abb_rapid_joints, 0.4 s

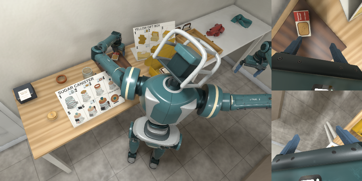R joints 7 114 7 101 117 -99 13, 346 -461 401, 0 0 -100, 0 100 0, 110. L joints 84 55 -98 65 -86 65 -4, 572 433 127, 19 -6 -98, -22 -97 1, 84. Torso joints 449. Base. Camera -498 112 1159, 57 7 -82, 22 -97 7
T_ROB_R: MoveAbsJ [6.9,114.0,7.3,101.0,116.5,-98.8,13.2], vmax, fine, tool0;
T_ROB_R: g_MoveTo 110.0;
T_ROB_L: MoveAbsJ [83.6,55.5,-97.9,64.9,-86.1,65.1,-4.0], vmax, fine, tool0;
T_ROB_L: g_MoveTo 84.0;
Set_torso [449.0];
Set_base [0.0,0.0,0.0];

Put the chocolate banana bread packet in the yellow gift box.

T_ROB_R: MoveAbsJ [7.0,114.0,7.2,101.0,116.5,-98.8,13.2], vmax, fine, tool0;
T_ROB_L: MoveAbsJ [80.1,47.5,-96.6,45.1,-85.8,59.8,1.9], vmax, fine, tool0;
